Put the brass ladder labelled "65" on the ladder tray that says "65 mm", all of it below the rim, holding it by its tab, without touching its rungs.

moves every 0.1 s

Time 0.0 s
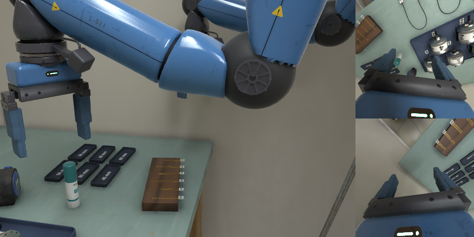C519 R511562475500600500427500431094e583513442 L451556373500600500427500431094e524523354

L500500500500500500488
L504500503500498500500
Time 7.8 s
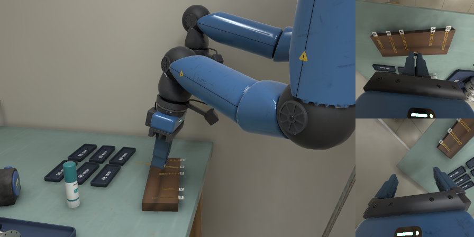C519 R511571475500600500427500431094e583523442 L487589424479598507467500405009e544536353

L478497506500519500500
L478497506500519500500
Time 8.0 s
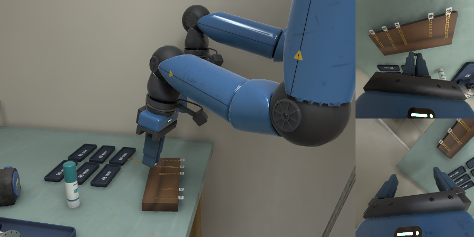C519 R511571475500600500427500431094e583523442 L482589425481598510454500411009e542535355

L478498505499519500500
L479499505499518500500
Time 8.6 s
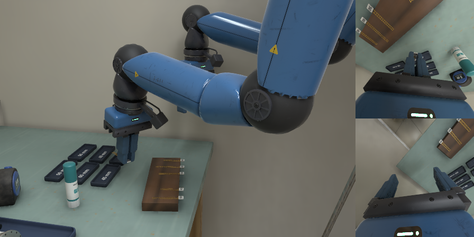C519 R511571475500600500427500431094e583523442 L469588428487598516423500436009e532534362

L479501505500518501500
L479500504500518501500
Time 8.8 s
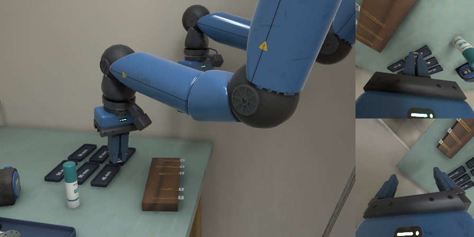C519 R511571475500600500427500431094e583523442 L463589429490598518413500451009e529532365

L479500504500519500500
L479501504500519500500
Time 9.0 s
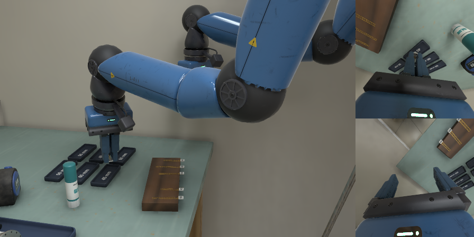C519 R511571475500600500427500431094e583523442 L458589430492598520407500464009e524531367

L479502504500519500500
L479502504499518500500
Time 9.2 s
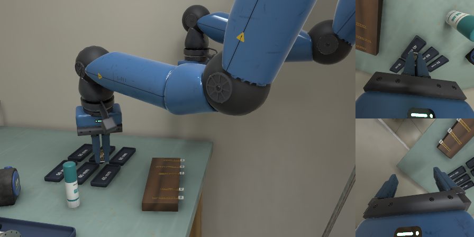C519 R511571475500600500427500431094e583523442 L454589431496598521402500478009e519529370

L479503504499518500500
L479504503500519501500
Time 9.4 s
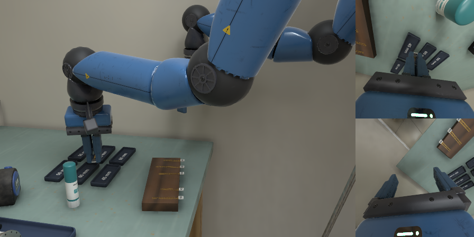C519 R511571475500600500427500431094e583523442 L449590432499598520400500492009e514526372

L480505503500518501500
L483505502500516500500
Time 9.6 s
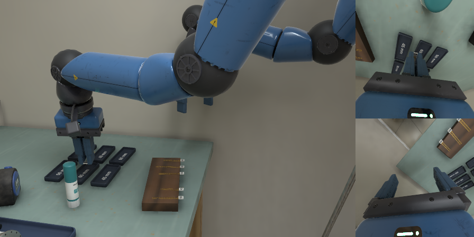C519 R511571475500600500427500431094e583523442 L444591432501598520400500506009e509523375

L486505502500513500500
L490505501500508500500
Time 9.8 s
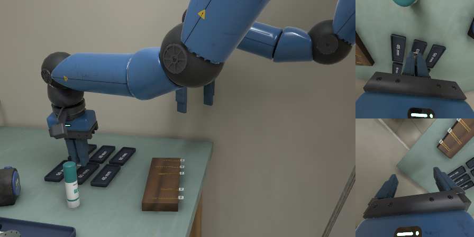C519 R511571475500600500427500431094e583523442 L441593433504598520401500517009e504520377

L494504501500505500500
L497502500
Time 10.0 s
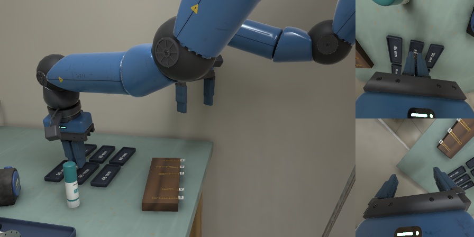C519 R511571475500600500427500431094e583523442 L440594433504598520402500520009e502519378

hold
hold
hold
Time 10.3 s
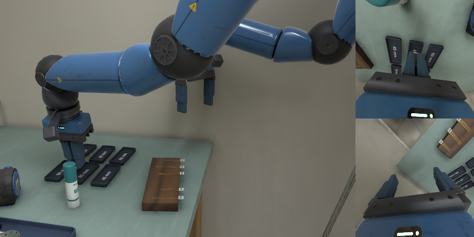C519 R511571475500600500427500431094e583523442 L439594433504598520402500521009e502518378

hold
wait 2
L500503500
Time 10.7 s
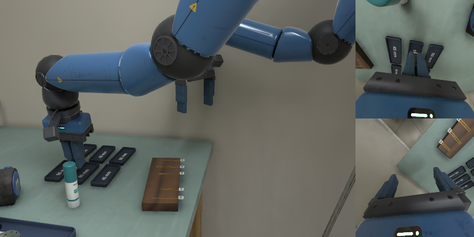C519 R511571475500600500427500431094e583523442 L439594433504598520402500521009e502518378

L501507500
L501509500
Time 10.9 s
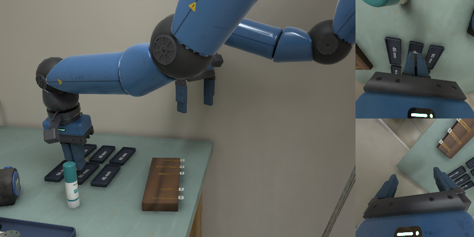C519 R511571475500600500427500431094e583523442 L439595433504598520402500521009e501518378

L500509500
L500508500
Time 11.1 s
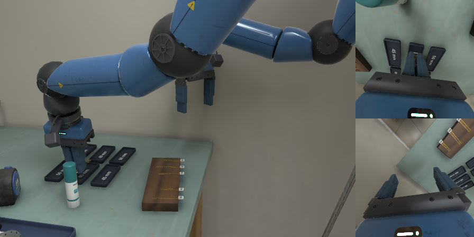C519 R511571475500600500427500431094e583523442 L439598433504598520402500521009e501517379

L500506500
L500505500
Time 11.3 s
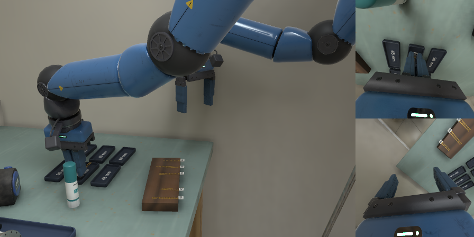C519 R511571475500600500427500431094e583523442 L439599433505598520402500521009e500517379

L500504500
L500504500
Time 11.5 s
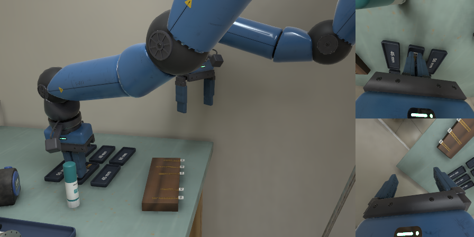C519 R511571475500600500427500431094e583523442 L439600433505598520402500521009e500517379

L500503500
L500503500
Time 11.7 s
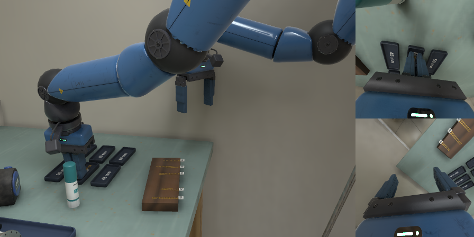C519 R511571475500600500427500431094e583523442 L439601433504598520402500521009e499516380

hold
hold
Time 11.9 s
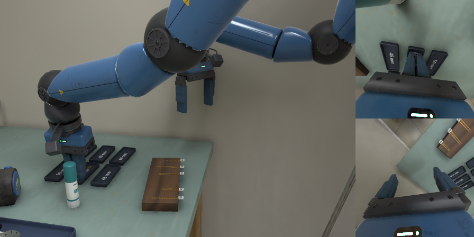C519 R511571475500600500427500431094e583523442 L439602433504598520402500521009e499516380

hold
L501500499500501500503
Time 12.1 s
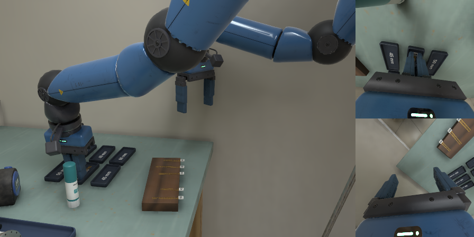C519 R511571475500600500427500431094e583523442 L439602433504598520402500521009e499516380

hold
L500499500
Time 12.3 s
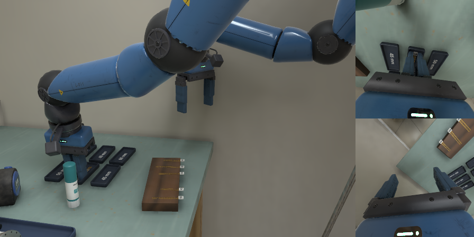C519 R511571475500600500427500431094e583523442 L440602433505598520402500522012e499516380

L500498500
L500496500
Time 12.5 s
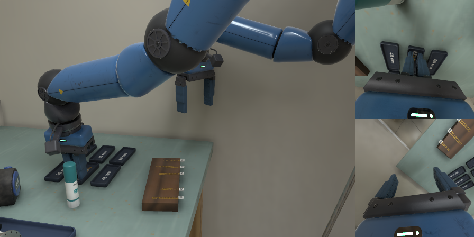C519 R511571475500600500427500431094e583523442 L439601433505598520402500522012e499516380

L501494500
L501490500
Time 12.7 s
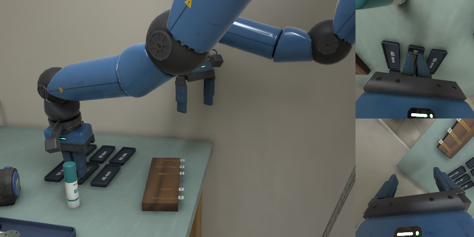C519 R511571475500600500427500431094e583523442 L440600433505598520402500522012e500517379

L500485500
L500479499500500500526
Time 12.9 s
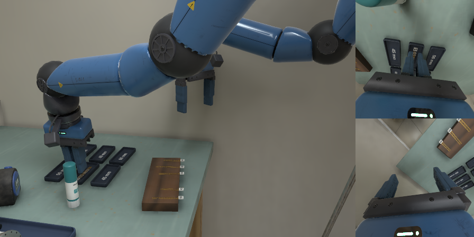C519 R511571475500600500427500431094e583523442 L439596433504598520402500522012e501518379

L500474497
L499471495500500500540
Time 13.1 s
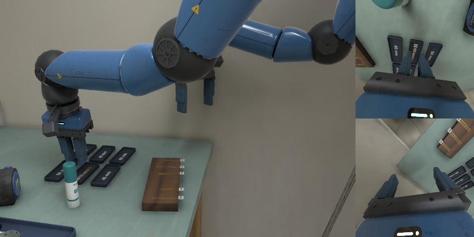C519 R511571475500600500427500431094e583523442 L439590432504598520402500522029e503519377

L498471493500500500540
L499475493500500500540
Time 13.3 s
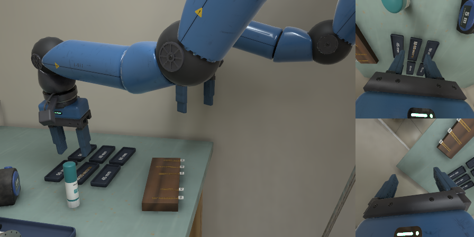C519 R511571475500600500427500431094e583523442 L439585431504598520402500522051e504520376

L498481494500500500540
L499488496500500499529
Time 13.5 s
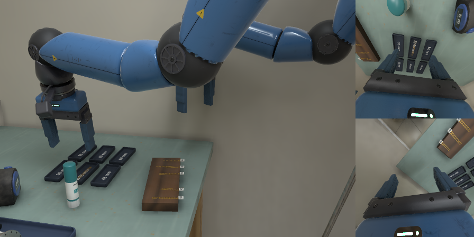C519 R511571475500600500427500431094e583523442 L439580429504598520402499522087e504521375

hold
hold
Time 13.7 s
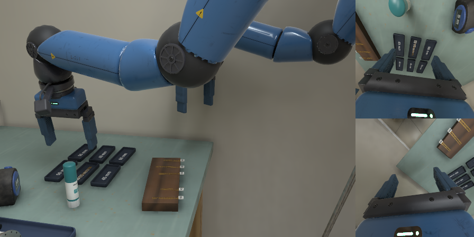C519 R511571475500600500427500431094e583523442 L439579429505598520402500522094e504521375

hold
hold
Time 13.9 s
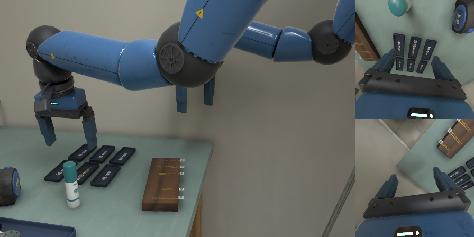C519 R511571475500600500427500431094e583523442 L439579429505598520402500522094e504521375

hold
hold
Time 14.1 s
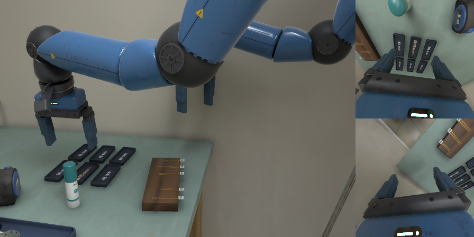C519 R511571475500600500427500431094e583523442 L439579429505598520402500522094e504521375

hold
hold
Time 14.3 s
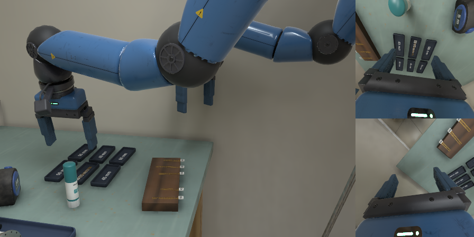C519 R511571475500600500427500431094e583523442 L439579429505598520402500522094e504521375

done
